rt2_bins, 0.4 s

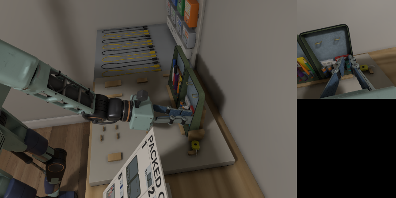R 708 -123 105, 96 -2 -29, 0 -100 7, 17. Base. Camera 538 -569 618, 8 73 -68, 99 -15 -4

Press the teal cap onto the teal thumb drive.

0 125 128 128 127 110 130 235 128 128 128
